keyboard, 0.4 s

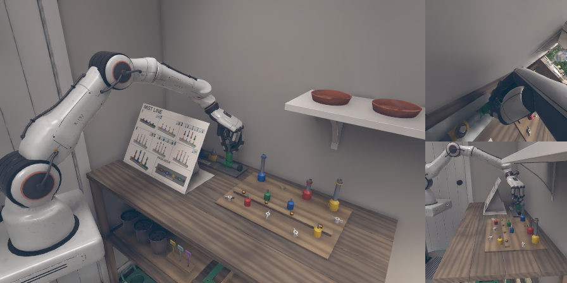R 86 526 1092, 0 100 0, 99 0 -17, 7, tips 20 49 177, 34 78 177, 8 78 178, -14 60 80, -31 59 73. Base. Camera 639, 1 41 91, 100 -2 0

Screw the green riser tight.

> a1 s1 q29 z13 thumb 0 -8 0 index 0 8 0 middle 0 10 0 ring 0 -1 2 little -1 0 1
